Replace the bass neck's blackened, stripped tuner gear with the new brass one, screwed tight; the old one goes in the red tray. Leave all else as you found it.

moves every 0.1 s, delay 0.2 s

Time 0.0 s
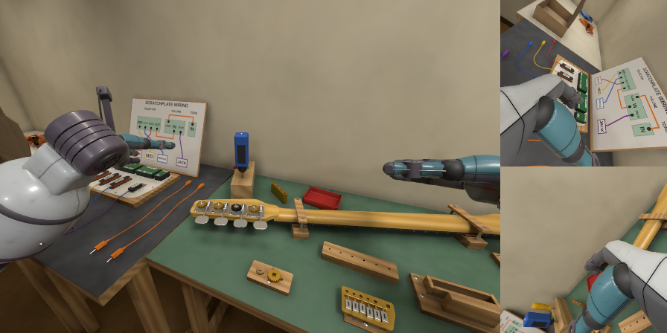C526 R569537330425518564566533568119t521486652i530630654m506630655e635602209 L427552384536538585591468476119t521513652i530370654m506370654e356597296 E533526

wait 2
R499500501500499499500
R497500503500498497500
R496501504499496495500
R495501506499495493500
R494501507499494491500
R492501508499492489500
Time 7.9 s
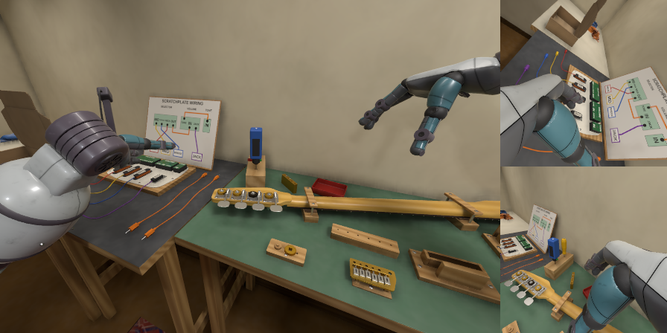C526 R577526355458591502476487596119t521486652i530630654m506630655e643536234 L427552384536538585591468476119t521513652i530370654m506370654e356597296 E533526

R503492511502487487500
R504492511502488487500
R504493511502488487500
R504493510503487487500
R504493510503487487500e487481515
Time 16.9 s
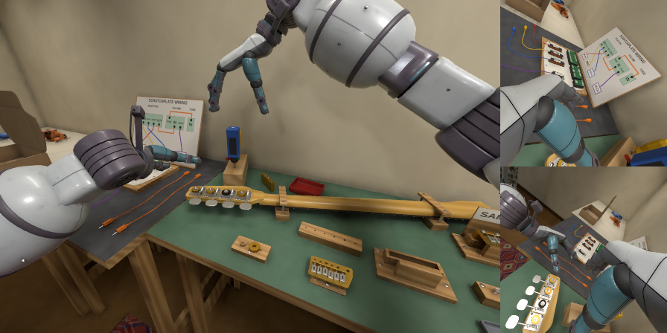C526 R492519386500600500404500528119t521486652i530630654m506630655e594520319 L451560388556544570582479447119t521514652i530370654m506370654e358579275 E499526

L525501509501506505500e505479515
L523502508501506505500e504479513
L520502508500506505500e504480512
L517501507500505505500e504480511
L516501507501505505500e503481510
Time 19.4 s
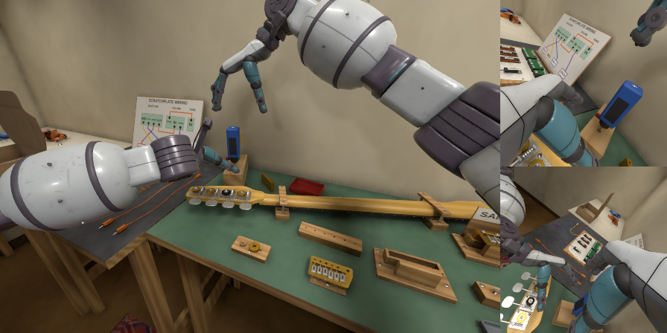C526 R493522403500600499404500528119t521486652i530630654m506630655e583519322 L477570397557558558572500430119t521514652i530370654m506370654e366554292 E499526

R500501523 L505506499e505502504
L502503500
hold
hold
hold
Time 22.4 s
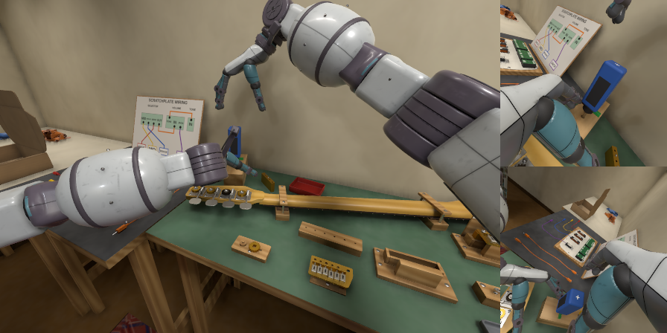C526 R493522412500600500404500528119t521486652i530630654m506630655e574516324 L490573403557558559572500431119t521514652i530371654m506370654e377557301 E499526

R496505503500496500500t500510501i500490501m500490500 L475498501500503502500e479493484
R495505503500496500500t500510500i500490500m500490500 L476495502501508505500i500498499e477490482
R495506502500496500500t500510500i500491500m500489500 L481494503501512508500
R496507502500496500500t500510500i500491500m500490500 L484493503500514509500
R497507503500497500500t500510500i500490500m500489500 L486491503501515510500
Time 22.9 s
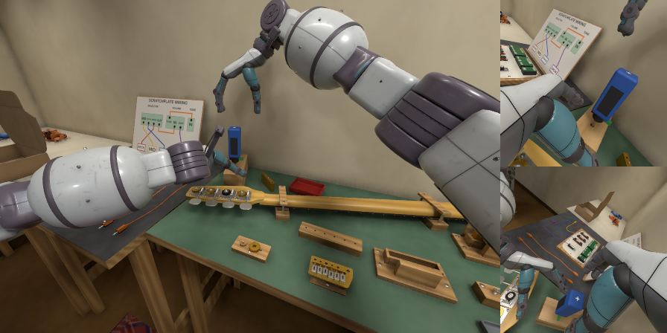C526 R490525413500600500402500522095t522500653i530615655m506616654e570517325 L479572403558561554565505424119t521514652i529375655m506370654e368554294 E499526

R497506503500497500500t500511500i500490500m500490500 L486491503501516510500
R496506503500496500500t500511500i500490500m500489500 L486491503501516510500e486481487
R495506503500496500500t500503500i500499500m500499500 L486491503501516511500
R495506503500496500500t500513499i500492499m500496499 L486491503501516511500
R496506503500496500500t499500500i500498500m500497500 L487493503501516510500
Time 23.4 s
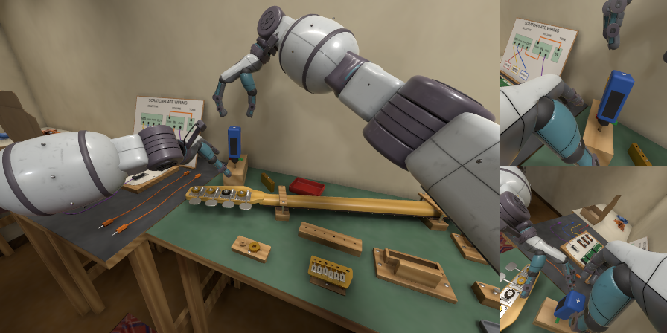C526 R488528415500600500401500515066t522515653i530601655m506601655e565518325 L472568404558572538538517409119t521514652i529375655m506370654e361545287 E499526

R496506503500496500500t500501500i500497500 L486494503501516510500
R496506503500497500500t500507500i500494500m500497500 L487494503500516511500
R497504502500498500500t501500500i500499500m500499500 L487494503500516511500
Rt500498500 L488496503501516510500e499486498
Ri500503500 L487498503501516510500
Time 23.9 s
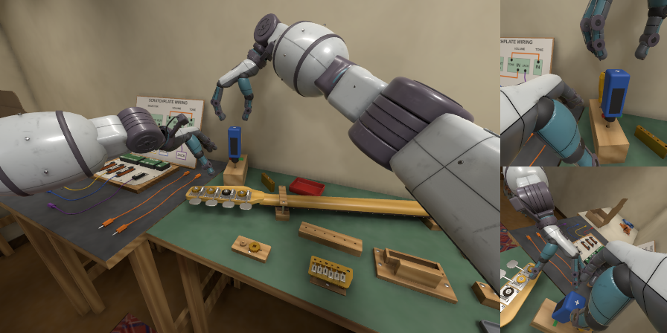C526 R486531416500600500400500509053t522523653i530594655m506597654e560518326 L465566405552583522506522403119t521514652i529375655m506370654e358537284 E499526

L487499503501516511500
L488500503501516511500
L489501503501515510500
L488502503501515511500
L488503503501516511500
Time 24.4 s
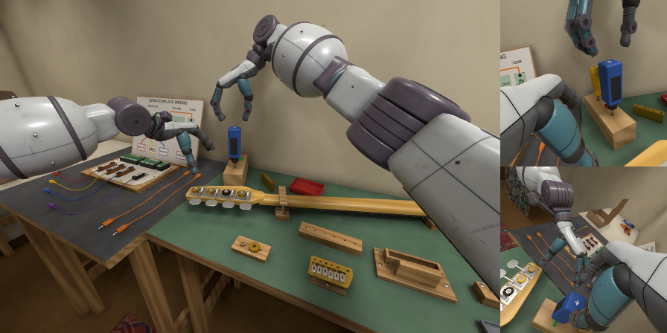C526 R486531416500600500400500509059t521518653i530597655m506597654e559518326 L458566406538592509471521407119t521514652i529375655m506370654e359534285 E499526

L488504502500516511500
L489506502500516511500e508500508
L489506502501516511500e509497509
L488506502501516511500
L488506502501515511500
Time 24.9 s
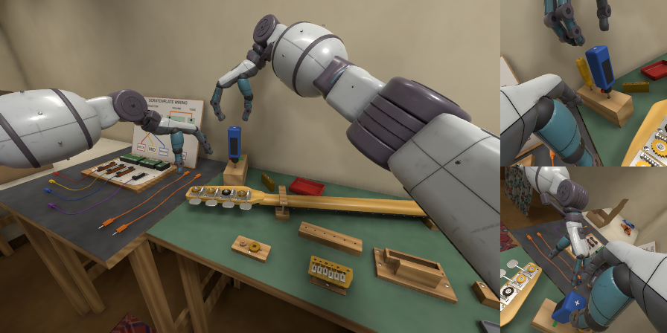C526 R486531416500600500400500509059t521518653i530597655m506597654e559518326 L450569406521598502441514420119t521514652i529375655m506370654e363534290 E499526

L489507502500515511500
L489506502500516511500
L489506502501516511500
L492505502501511508500
L496502501500505504500
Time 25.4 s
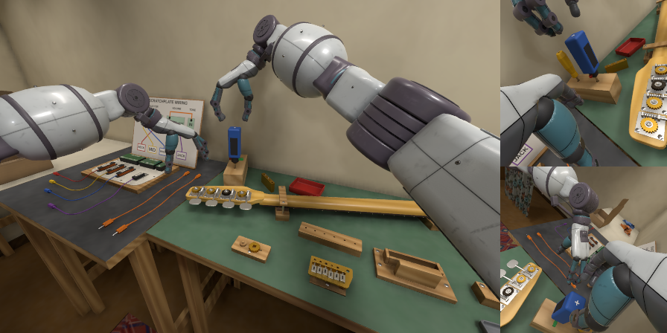C526 R486531416500600500400500509059t521518653i530597655m506597654e559518326 L444572407503600500421502439119t521514652i529375655m506370654e369535295 E499526

hold
hold
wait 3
R501500500
hold
hold
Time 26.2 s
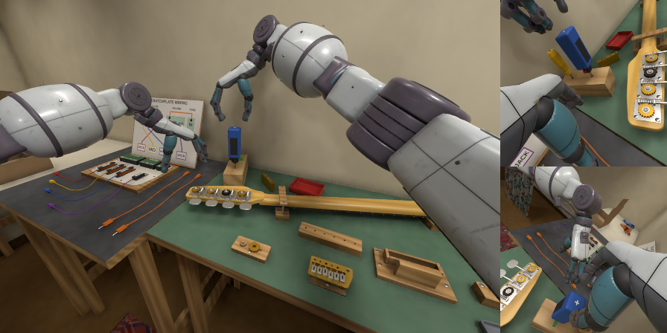C526 R486531416500600500400500509059t521518653i530597655m506597654e559518326 L443573407500600499418499443119t521514652i529375655m506370654e370534296 E499526

hold
hold
Li499495498m500510500
Li496495498m500536493
Li494495498m501563468
Li494495498m502557448
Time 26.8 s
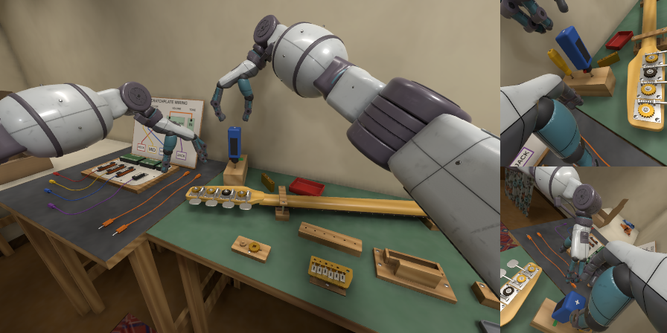C526 R487531416500600500400500509059t521518653i530597655m506597654e560518326 L443573407500600499418499443113t521514652i528375655m506386653e370534296 E499526

Lm503533451
hold
Lm501503490
hold
R500504500
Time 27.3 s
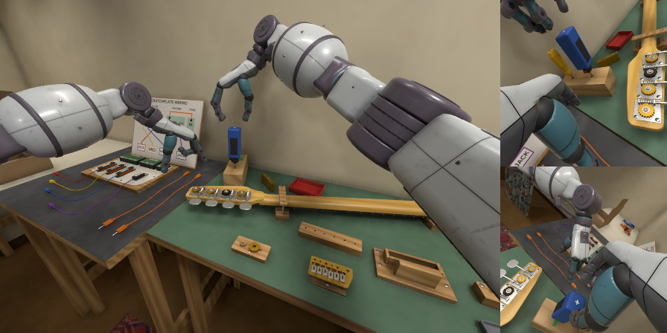C526 R487531416500600500400500509059t521518653i530597655m506597654e560518326 L443573407500600499418500443085t521514652i522372653m509446594e370534296 E499526

R500519500500501500500 Lm500500499
R500535501500503500500
R501543501500503500500e524528502
R501541501500503500500 Le500497500
R501530500
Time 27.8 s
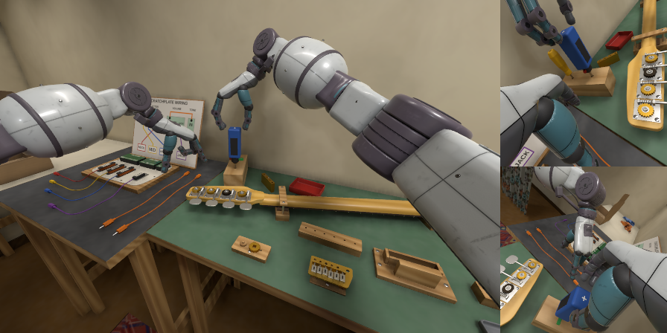C526 R486543416500600500401500512059t521518653i530597655m506597654e566527327 L443572407500600499418500443085t521514652i522372653m509446593e370534296 E499526

R500519500501501500500
R500509500
hold
hold
Rt500503500i500498500m500498500
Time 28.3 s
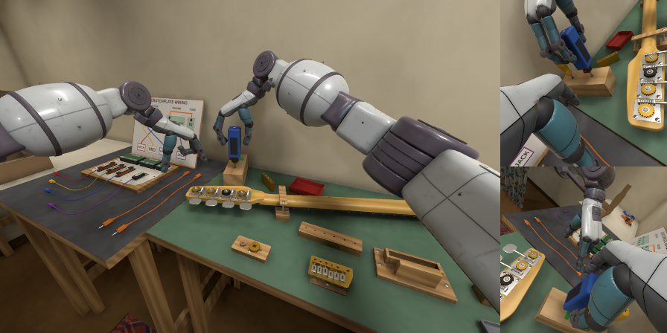C526 R487552416500600501401500514059t521518653i530597655m506597654e570532327 L443572407500600499418499443085t521514652i522372653m509446593e370533296 E499526

Rt500506500i500495500m500495500
Ri500495500
Rt500504500i500495500m500495500
Rt500504500i500495500m500495500
Ri500495500m500495500
Rt500504500i500495500m500495500
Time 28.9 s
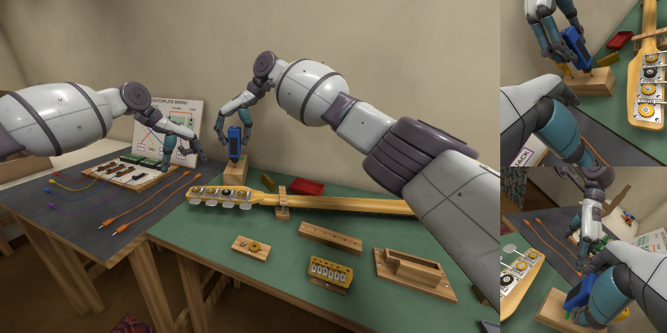C526 R487552416500600501401500514046t522524653i530591655m506591654e570532327 L443572407500600499418499443085t521514652i522372653m509446593e370533296 E499526

Rt500504500i500495500m500501500
Rt500499500i500499500m500499500
Rt501511498i500493498m500495499
Rt502523495i500485496m500491498
Rt502530491i500480494m500490496
Rm500490497
Rt502530491i500479494m500489496
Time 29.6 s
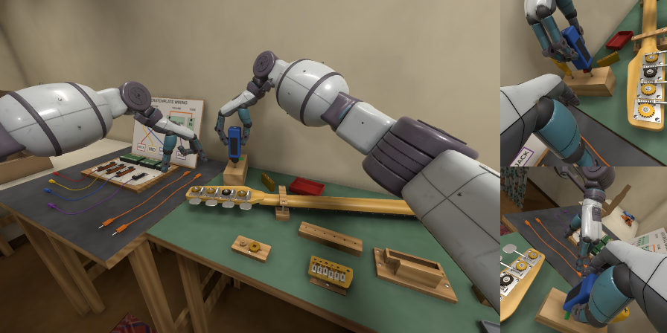C526 R487553416500600501401500514036t522530653i530585654m506587654e570532327 L443572407500600499418499443085t521514652i522372653m509446593e370533296 E499526

hold
Ri499479494
hold
R500496500 Lt500498501i500502501
R500481500 Lt500495501i500506501
R500463500 Lt500492501i500509501
R500449499500500500500 Lt500490501i500509501
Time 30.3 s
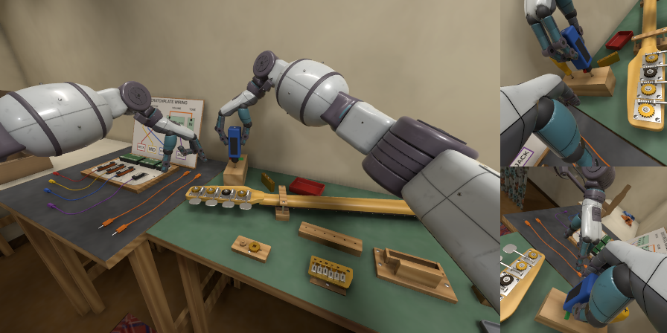C526 R487550416500600500401500514036t522530653i529585654m506587654e569531326 L443572407500600499418499443082t522512652i522375654m509446593e370533296 E499526

R499447497500501500500 Lt500489501i500509500
R498458492500505500500e499475496 Li500510500
R499473486500510499500e521488496 Li500510500e500500500
R499488480500515499500e536500495 Lt499498498i499510496
R499497476500518500500e543505494 Lt499494499i500510490
